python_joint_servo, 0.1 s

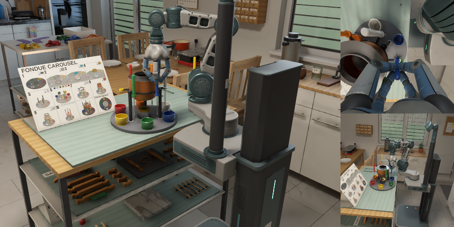R joints 12 -61 -28 120 -3 88 -84, 350 114 246, 0 0 -100, -71 71 0, 14, tips 0 -16 156, 16 0 157, 0 16 157, -16 0 157. Torso joints 588. Base. Camera -762 990 673, 70 -60 -39, -65 -76 1
arm.servo_j([0.213, -1.057, -0.486, 2.098, -0.045, 1.532, -1.467])
arm.gripper.move(0.014)
arm.move_thumb(0.000, -0.016, 0.156)
arm.move_index(0.016, 0.000, 0.157)
arm.move_middle(0.000, 0.016, 0.157)
arm.move_ring(-0.016, 0.000, 0.157)
torso.move(0.588)
base.move(0.000, 0.000, 0.000)

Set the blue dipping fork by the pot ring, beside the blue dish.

arm.servo_j([0.213, -1.057, -0.486, 2.097, -0.046, 1.532, -1.467])
arm.gripper.move(0.017)
arm.move_thumb(0.000, -0.018, 0.156)
arm.move_index(0.018, 0.000, 0.157)
arm.move_middle(0.000, 0.019, 0.157)
arm.move_ring(-0.018, 0.000, 0.157)
